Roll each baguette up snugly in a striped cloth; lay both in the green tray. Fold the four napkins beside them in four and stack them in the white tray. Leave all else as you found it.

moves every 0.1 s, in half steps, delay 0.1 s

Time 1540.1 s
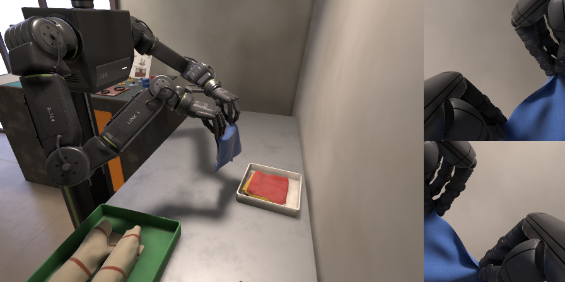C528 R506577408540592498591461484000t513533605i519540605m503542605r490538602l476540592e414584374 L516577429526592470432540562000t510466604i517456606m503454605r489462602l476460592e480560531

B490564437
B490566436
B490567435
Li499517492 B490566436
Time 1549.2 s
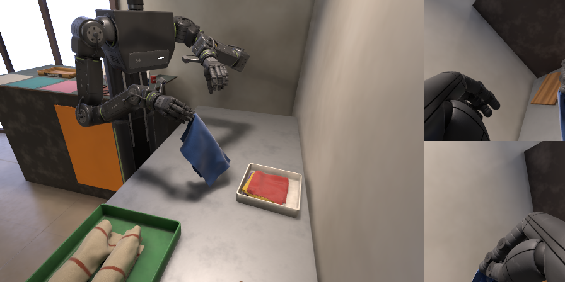C528 R485569424590543493513458410000t511538603i518536603m503545607r490538602l476540592e380593475 L503556446512588455471547583045t512489604i518432605m503432605r490432602l477430592e532547545

R487476478506540494500e548506540 L499510521470494524500
R486476480506538494500e546504532 L498512520470494524500
R487478483506536494500e542502523 L495514520470492524500
R487480483504534493500e537500512 L493518519471492525500
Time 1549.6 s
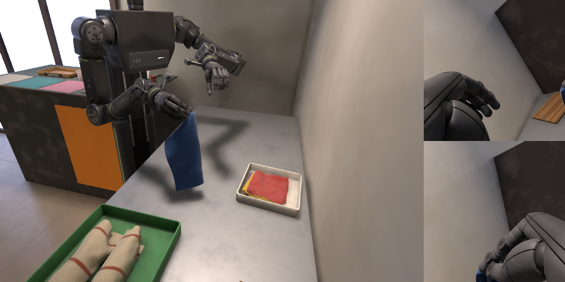C528 R483565420588541475492461408000t511539603i518536603m503546607r490538602l476540592e387594482 L503557449502580440461556573045t512489604i518432605m503432605r490432602l477430592e530554554

R489480484503530495500e530498504 L492522518472490528500
R489480484501528494500e526498495 L491526516474490529500
R488482486501526494500e523498488 L488528516474490529500
R487482487501526494500e519498483 L488530516474490529500
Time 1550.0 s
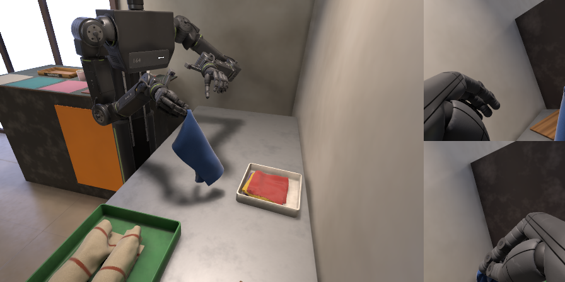C528 R481562417583539461475464410000t511539603i518536603m503546607r490538602l476540592e392594483 L502560451494569428448559562045t512489604i518432605m503432605r490432602l477430592e525563562

R487482487500526496500e518498478 L488530516476490530500
R488482488500526496500e518496473 L488532516476490530500
R488482488500526496500e518496469 L489532514477490528500
R489484487501526494500e520494470 L487532513475490527500
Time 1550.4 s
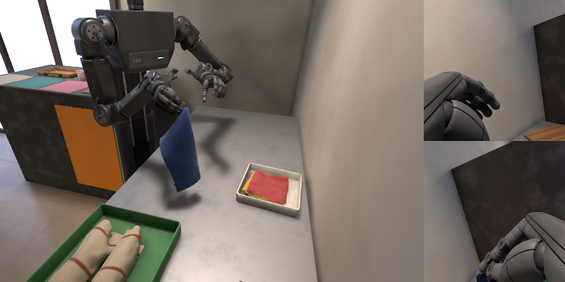C528 R479559414578537449461465415000t511539603i518536603m503546607r490538602l476540592e395594480 L500565453487557419434557550045t512489604i518432605m503432605r490432602l477430592e516572569

R489484487501524494500e524496479 L487530513477490528500
R488484486500522496500 L487528513477490528500
R490484489500520496500 L488524512479490525500
R491488492499518497500 L491520511482492519500
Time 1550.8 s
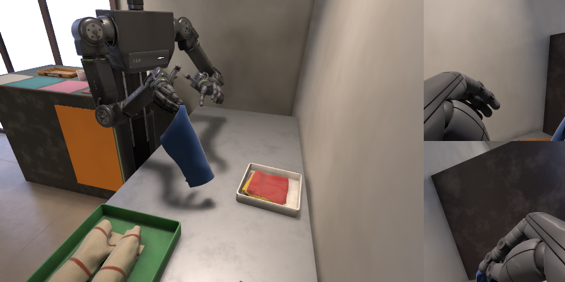C528 R477556411571535439449467421000t511539603i518536603m503546607r490538602l476540592e399593476 L498570455484543411423551539045t512489604i518432605m503432605r490432602l477430592e505580574

R493490496499514497500 L492516509487494513500
R495494497 L494512506492496509500
R497496498501504498500 L495506504
hold
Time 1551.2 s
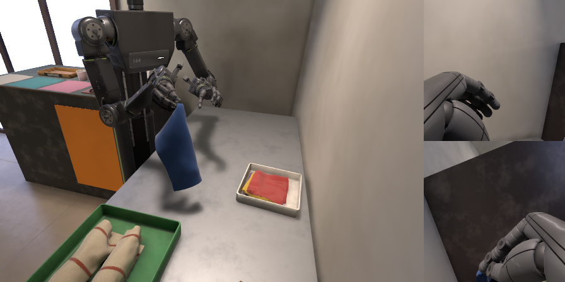C528 R477555410567534434442467425000t511539603i518536603m503546607r490538602l476540592e403593477 L497572456484535408418547532045t512489604i518432605m503432605r490432602l477430592e496585577

hold
hold
hold
hold
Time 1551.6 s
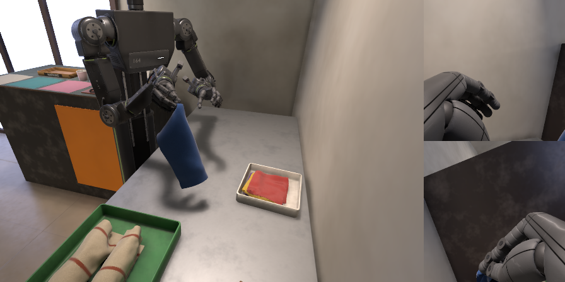C528 R476555410567534434442468425000t511539603i518536603m503546607r490538602l476540592e403593477 L497572457484534408418547532045t512489604i518432605m503432605r490432602l477430592e495586577

hold
hold
hold
hold
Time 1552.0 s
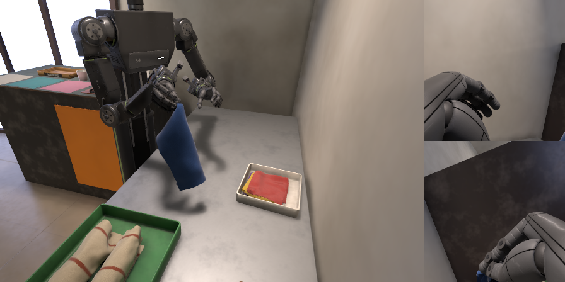C528 R476555410567534434442468425000t511539603i518536603m503546607r490538602l476540592e403593477 L497572457484534408418547532045t512489604i518432605m503432605r490432602l477430592e495586577

hold
hold
hold
hold
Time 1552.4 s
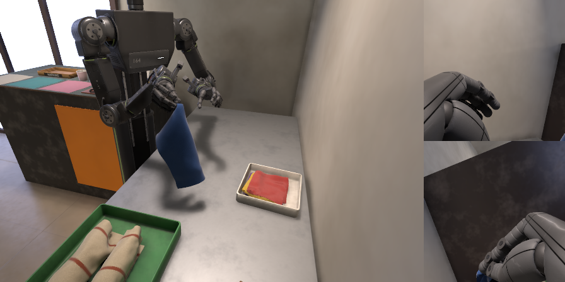C528 R476555410567534434442468425000t511539603i518536603m503546607r490538602l476540592e403593477 L497572457484534408418547532045t512489604i518432605m503432605r490432602l477430592e495586577

hold
hold
hold
hold
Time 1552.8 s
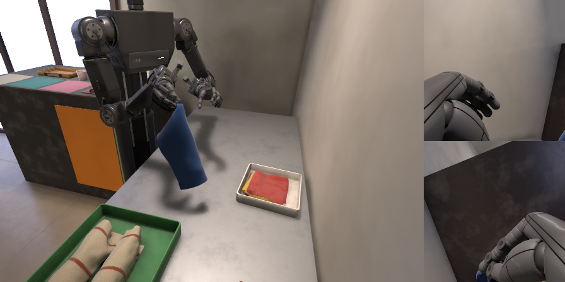C528 R476555410567534434442468425000t511539603i518536603m503546607r490538602l476540592e403593477 L497572457484534408418547532045t512489604i518432605m503432605r490432602l477430592e495586577

hold
hold
hold
hold
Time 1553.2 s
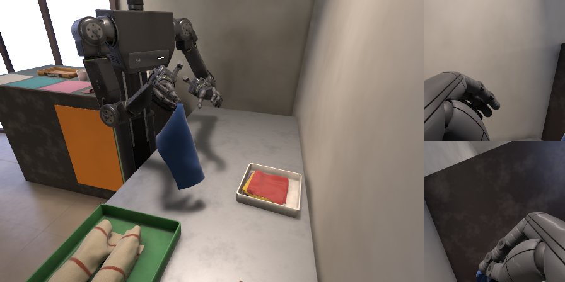C528 R476555410567534434442468425000t511539603i518536603m503546607r490538602l476540592e403593477 L497572457484534408418547532045t512489604i518432605m503432605r490432602l477430592e495586577

hold
hold
hold
hold
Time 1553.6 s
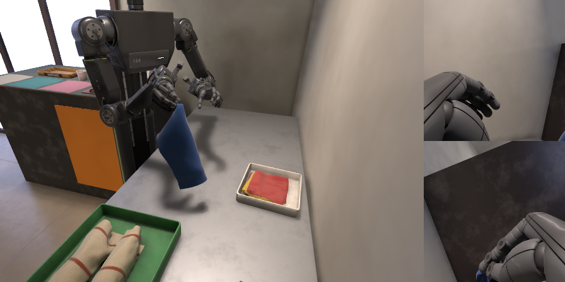C528 R476555410567534434442468425000t511539603i518536603m503546607r490538602l476540592e403593477 L497572457484534408418547532045t512489604i518432605m503432605r490432602l477430592e495586577

hold
hold
hold
hold
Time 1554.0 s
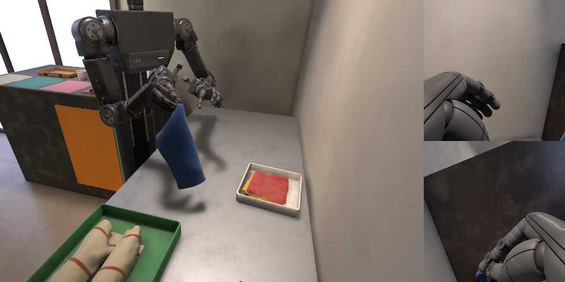C528 R476555410567534434442468425000t511539603i518536603m503546607r490538602l476540592e403593477 L497572457484534408418547532045t512489604i518432605m503432605r490432602l477430592e495586577

hold
hold
hold
hold
hold
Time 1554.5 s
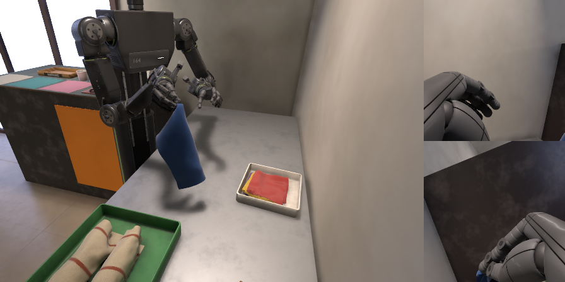C528 R476555410567534434442468425000t511539603i518536603m503546607r490538602l476540592e403593477 L497572457484534408418547532045t512489604i518432605m503432605r490432602l477430592e495586577

hold
hold
hold
hold
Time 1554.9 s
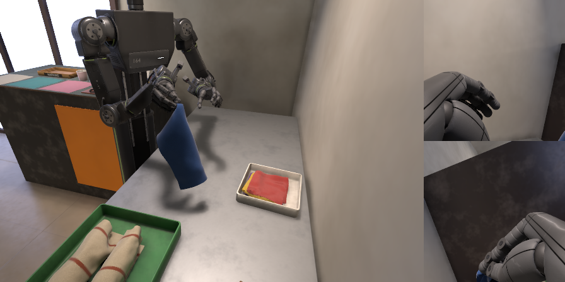C528 R476555410567534434442468425000t511539603i518536603m503546607r490538602l476540592e403593477 L497572457484534408418547532045t512489604i518432605m503432605r490432602l477430592e495586577

hold
hold
hold
hold
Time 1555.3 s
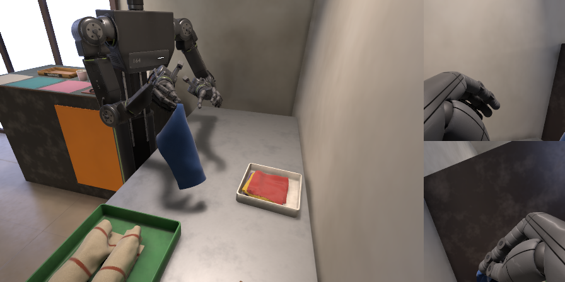C528 R476555410567534434442468425000t511539603i518536603m503546607r490538602l476540592e403593477 L497572457484534408418547532045t512489604i518432605m503432605r490432602l477430592e495586577

hold
L496502495499500502500
L493506491499502506500
L491512483498506511500
L489518475499510513500
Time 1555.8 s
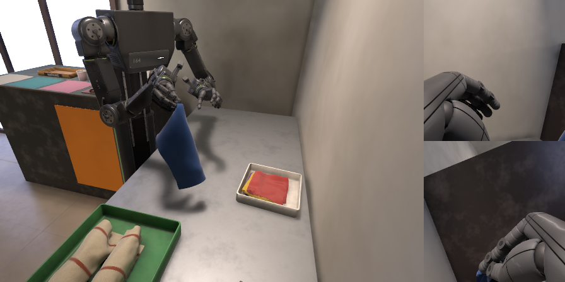C528 R476555410567534434442468425000t511539603i518536603m503546607r490538602l476540592e403593477 L497573456482534407417546532045t512489604i518432605m503432605r490432602l477430592e494586576

L488526465499514518500
L485532459499516521500
L483536455500516523500
L481536454501518526500
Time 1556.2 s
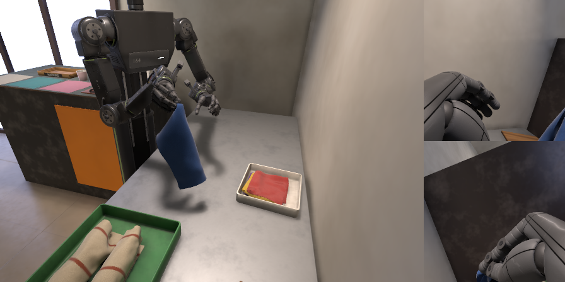C528 R476555410567534434442468425000t511539603i518536603m503546607r490538602l476540592e403593477 L494578450472530409416537539045t512489604i518432605m503432605r490432602l477430592e494587572

L482536452501518526500
L484536453499518525500
L483532458498516522500
L485528463499512521500
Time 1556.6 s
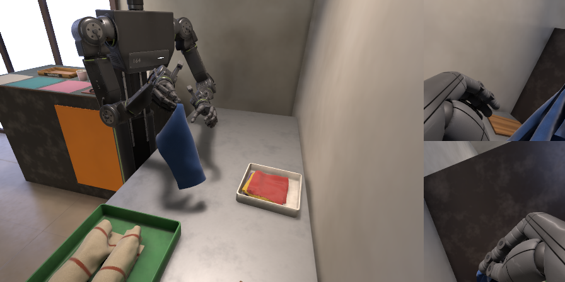C528 R476555410567534434442468425000t511539603i518536603m503546607r490538602l476540592e403593477 L491584441458525413415525547045t512489604i518432605m503432605r490432602l477430592e494587566

L487520474501510514500
L491514483501506510500
L496508491
hold
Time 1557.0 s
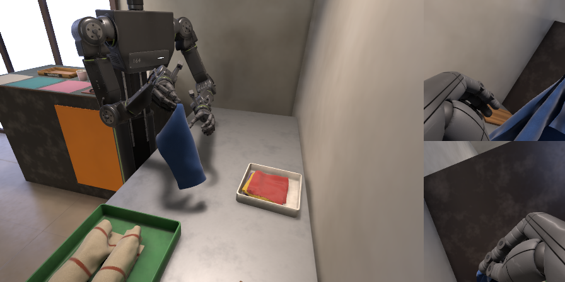C528 R476555410567534434442468425000t511539603i518536603m503546607r490538602l476540592e403593477 L489587437452521415416517552045t512489604i518432605m503432605r490432602l477430592e494588561

hold
hold
R497496501
R497492501498500499500 L497500501499500502500
R497486501497500498500 L497502501
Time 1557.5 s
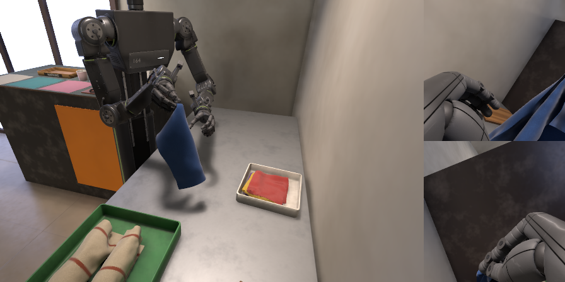C528 R476555410567534434442468425000t511539603i518536603m503546607r490538602l476540592e403593477 L489587436451521415416517552045t512489604i518432605m503432605r490432602l477430592e494588560

R499480502496500495500 L496502500498500503500
R498474503494500494500 L495504501497500505500
R498466503494500494500 L494506499497498505500
R496460502492500493500 L494506499494498506500
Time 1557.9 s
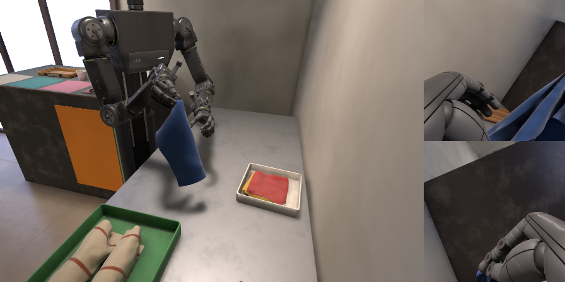C528 R476552410568531433441467426000t511539603i518536603m503546607r490538602l476540592e404592477 L489588436451519415416516552045t512489604i518432605m503432605r490432602l477430592e493588560

R497456501492500490500 L494508499494498506500
R497456501490500489500 L493508500496498507500
R499454502490500489500 L494508499496498507500
R499452502490500489500e515494483 L494510499496496507500
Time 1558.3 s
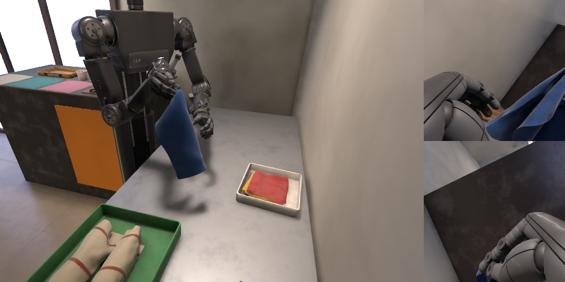C528 R476544410569524432440467427000t511539603i518536603m503546607r490538602l476540592e406592476 L488589436451515414415514551045t512489604i518432605m503432605r490432602l477430592e488590560

R498452503492500490500e516492481 L492508498495496509500
R496454502491500492500 L492508498495496509500
R496454502491500492500 L491508499496498507500
R497458501491500492500 L494508499496498507500
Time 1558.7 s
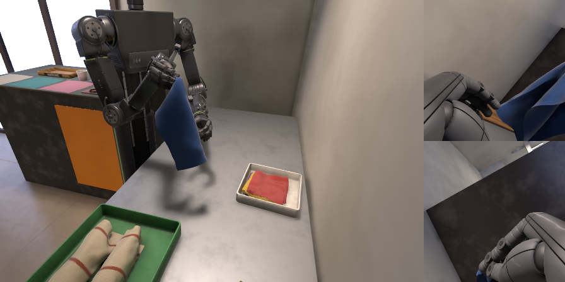C528 R476536410570517431438466429000t511539603i518536603m503546607r490538602l476540592e409591473 L487591435452510413413511549045t512489604i518432605m503432605r490432602l477430592e483592559

R499460502492500490500 L494508499496498507500
R499466502493500491500 L496506500
R499472502494500494500 L496504500498498503500
R497478501496500495500e506494482 L495502501498500503500
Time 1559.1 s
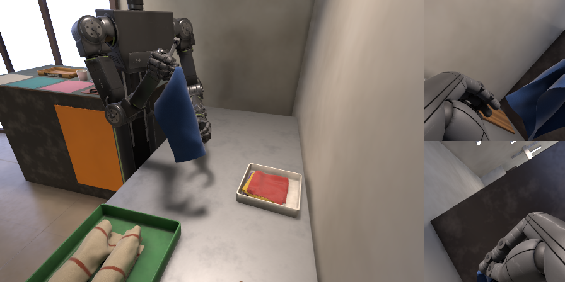C528 R476530410571511430436466431000t511539603i518536603m503546607r490538602l476540592e411590472 L486592435453507412413509548045t512489604i518432605m503432605r490432602l477430592e478593558

R496484502e500496477
R496490502497500498500e498496480 L497500501
Re497498489
R499498502
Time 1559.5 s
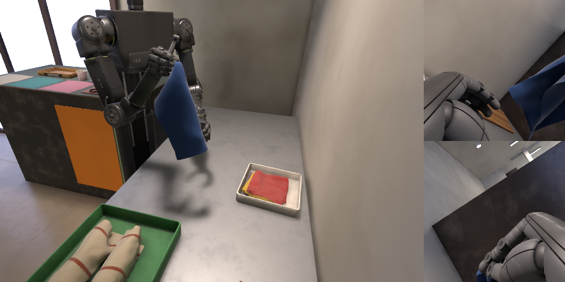C528 R476528410571509430436466431000t511539603i518536603m503546607r490538602l476540592e412589469 L486593435453505412412508548045t512489604i518432605m503432605r490432602l477430592e477593558

R499498502500500500500
hold
hold
hold
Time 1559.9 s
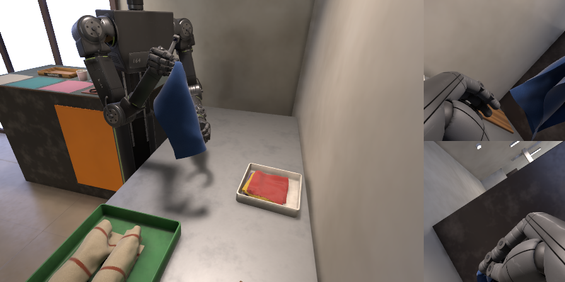C528 R476527410571509430436466431000t511539603i518536603m503546607r490538602l476540592e411589468 L486593435453505412412508548045t512489604i518432605m503432605r490432602l477430592e477593558

hold
hold
hold
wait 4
Le483502497
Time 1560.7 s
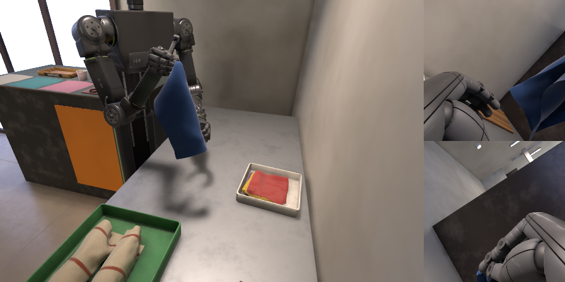C528 R476527410571509430436466431000t511539603i518536603m503546607r490538602l476540592e411589468 L486593435453505412412508548045t512489604i518432605m503432605r490432602l477430592e477593558

hold
L499498502498498499500
Le481502496
hold
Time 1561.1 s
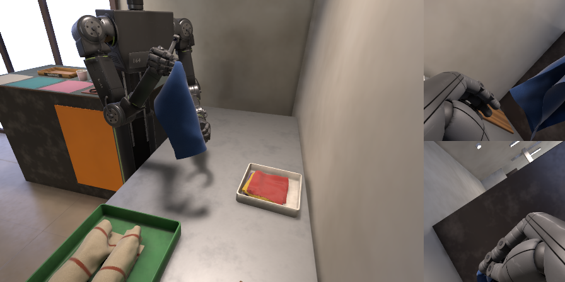C528 R476527410571509430436466431000t511539603i518536603m503546607r490538602l476540592e411589468 L486592435453505412412509547045t512489604i518432605m503432605r490432602l477430592e475593558

Le481502496
hold
Le478504494
Le474504494
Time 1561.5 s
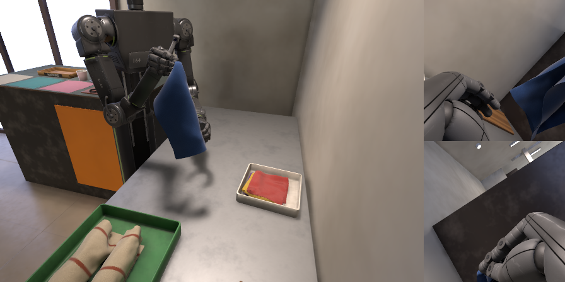C528 R476527410571509430436466431000t511539603i518536603m503546607r490538602l476540592e411589468 L486593435453505412412509547045t512489604i518432605m503432605r490432602l477430592e472594557

Le466502491
Le454502487
L497498501t500496500i500503500m500503500r500503500l500503500e444500481
L495500497497500501500i500502500m500501500r500504500l500504500e462500485
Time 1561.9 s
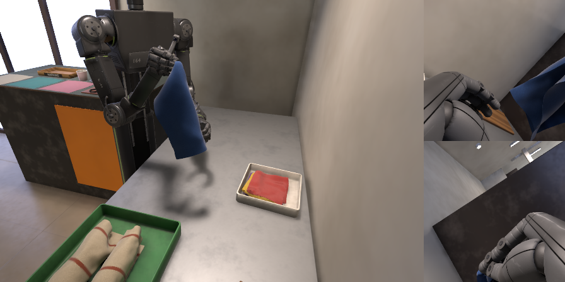C528 R476527410571509430436466431000t511539603i518536603m503546607r490538602l476540592e411589468 L486593435453505412412509547045t512489604i518432605m503432605r490432602l477430592e467594556

L493498491494498503500t501488499i500506500m500503499e501500491
L486494480489496507500t500499500i500500501m500501500e560496496
L488502477487490511500t500492499i500505500m500504500e605490495
L488510472485486514500t500503500i500501500m500501500e609484481
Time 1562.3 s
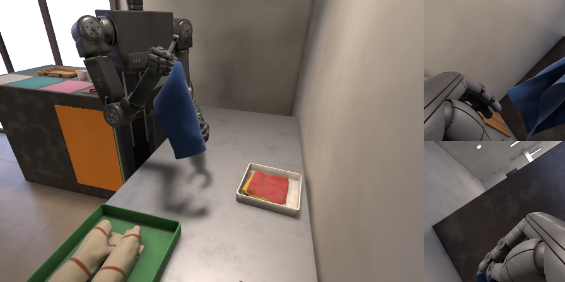C528 R476527410571509430436466431000t511539603i518536603m503546607r490538602l476540592e412589468 L485592432454500411411508545035t513482604i518435606m503435605r490435602l477434592e465594554

L489516471484484516500e580482463
L486512464481486517500e539484446
L481508461479486516500i500499500e510486436
L479504460479486516500
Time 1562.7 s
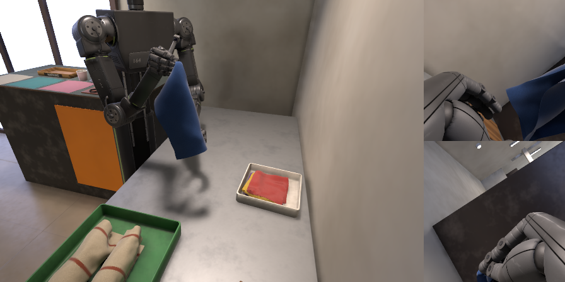C528 R476527410571509430436466431000t511539603i518536603m503546607r490538602l476540592e412589468 L483594427463487408407504537035t513484604i518437605m503436605r490435602l477434592e479592549

L480502463481488512500
L484500465487492511500
L487496467491494507500e493486449
L487494471e499486458
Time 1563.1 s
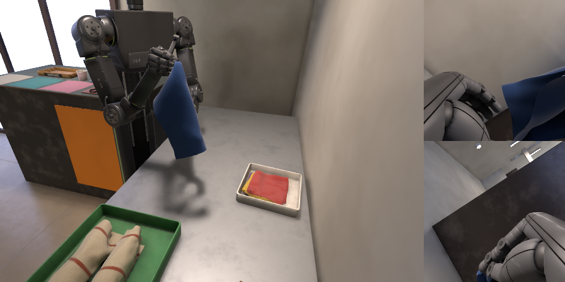C528 R476527410571509430436466431000t511539603i518536603m503546607r490538602l476540592e411589468 L481594420470475408405501530035t513484604i518437605m503436605r490435602l477434592e478590539

L488492472e502486464
L489492475e503486467
L489492475e502486469
L492490474e502486469
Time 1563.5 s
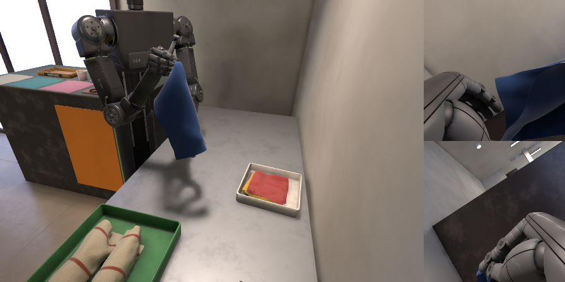C528 R476527410571509430436466431000t511539603i518536603m503546607r490538602l476540592e411589468 L479593415472474408404500529035t513484604i518437605m503436605r490435602l477434592e478587533

L491490476e502486469
L493490477e504486470
L492492482e505486473
L495494485e506486478
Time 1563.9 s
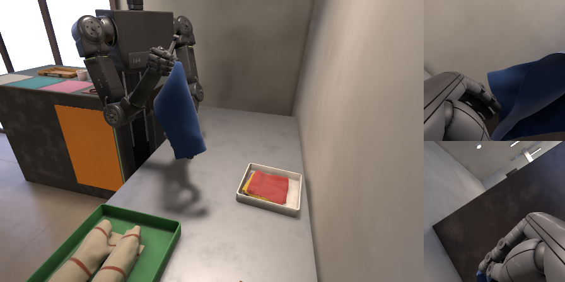C528 R476528410571509430436466431000t511539603i518536603m503546607r490538602l476540592e411589468 L478592411472474408404500529035t513484604i518437605m503436605r490435602l477434592e478585528

L496496491e506488482
Le504492489
hold
L499498502
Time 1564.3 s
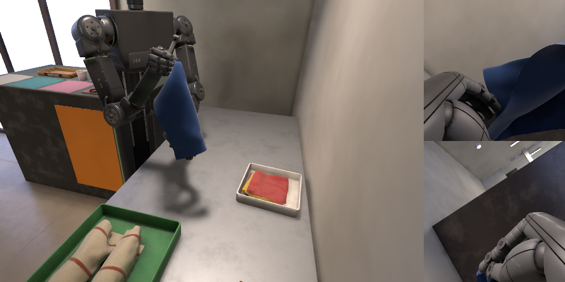C528 R476527410571509430436466431000t511539603i518536603m503546607r490538602l476540592e411589468 L477591409472474408404500529035t513484604i518437605m503436605r490435602l477434592e479583525

hold
hold
hold
hold
L500498504
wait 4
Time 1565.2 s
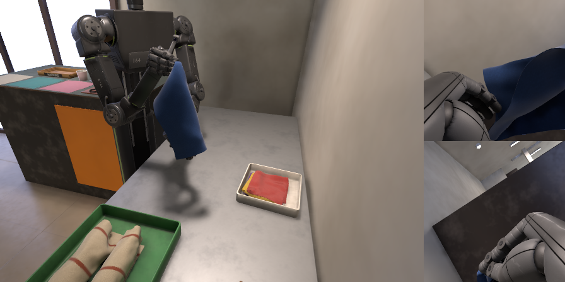C528 R476527410571509430436466431000t511539603i518536603m503546607r490538602l476540592e411589469 L477591409472474408404500529035t513484604i518437605m503436605r490435602l477434592e479583525

L498498499t500495500i500506500m500505500r500505500l500506500
Lt500490500i500511500m500511500r500511500l500511500e508494491
L498496496t500492500i500508500m500509500r500509500l500508500
L498498496t500494499i500503499m500501500r500506500l500505500
L498496496t500501500i500502500m500501500r500501500e510490487
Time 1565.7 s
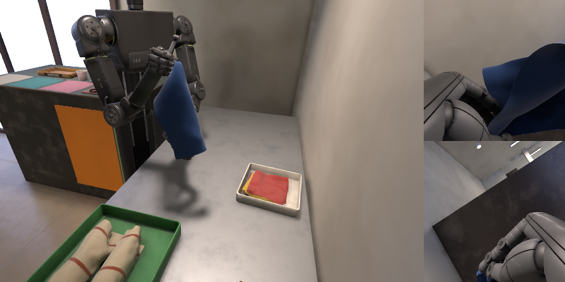C528 R476528410571509430436466431000t511539603i518536603m503546607r490538602l476540592e411589468 L477591408472474408404500529018t513476604i518446605m503445605r490445602l477443592e480583524

Lt499499500i500503500m500503500r500502500l500503500e512490488
Lt499499501
Li500501500m500501500
L499498502t501492498i500505499m500502499
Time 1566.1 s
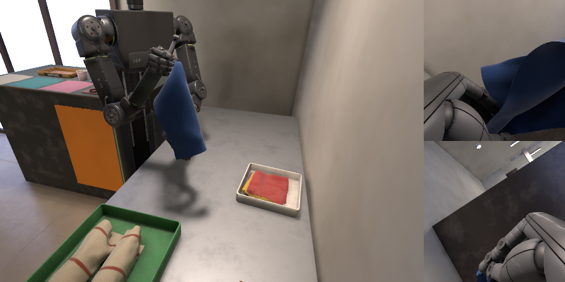C528 R476527410571509430436466431000t511539603i518536603m503546607r490538602l476540592e411589468 L477591408472474408404500529014t512475604i518448605m503447605r490447602l477446592e481581522

Lt500498500i499500500m500501500
Li500499500
hold
hold
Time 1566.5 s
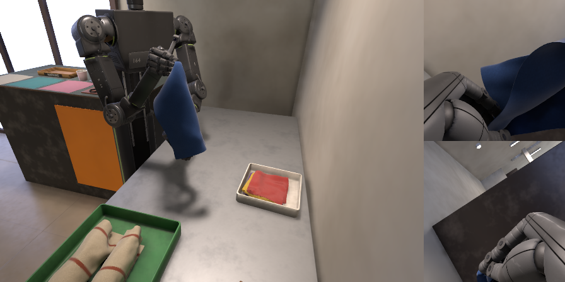C528 R476527410571509430436466431000t511539603i518536603m503546607r490538602l476540592e411589469 L477591408472474408404500529011t513472604i518449605m503448605r490447602l477446592e481581522

hold
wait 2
Lt500498500i500501500m500502500r500501500l500503500
Lt500495500i500504500m500505500r500504500l500505500
Lt500495500l500506500
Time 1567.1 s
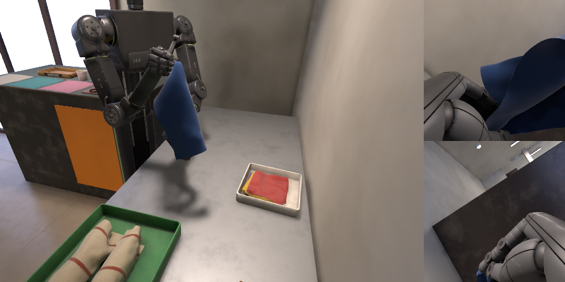C528 R476527410571509430436466431000t511539603i518536603m503546607r490538602l476540592e411589469 L477591408472474408404500529011t512472605i518449605m503449605r490448602l477447592e481581522

Lt500495500i500504500m500505500r500504500l500506500
Lt500495500i500505500m500505500r500504500l500505500
Lt500495500m500505500r500504500
Lt500495500i500505500m500505500r500504500l501506500
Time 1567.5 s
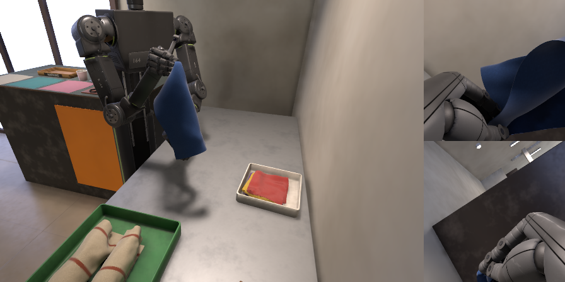C528 R476527410571509430436466431000t511539603i518536603m503546607r490538602l476540592e411589469 L477591408472474408404500529000t513466605i518454605m503455605r490453602l476455592e481581522

Lt500493499i500506499m500506499r500504500
Li500507498r500504500
Lt500491497i499505498m501503498r500505500
Lt501481493i498511496m501507497
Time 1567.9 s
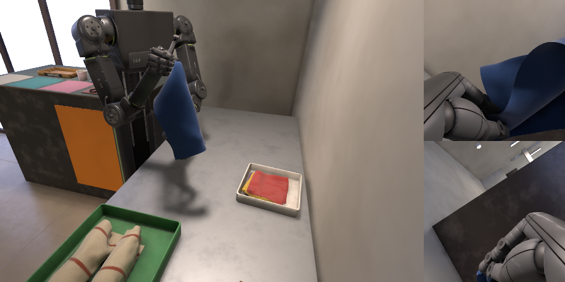C528 R476527410571509430436466431000t511539603i518536603m503546607r490538602l476540592e411589469 L477591408472474408404500529000t513466606i519456606m503458606r490458602l477460592e481581522

Lt502472488i497515493m501509495
Lt503470487i498517493m501510495
hold
hold
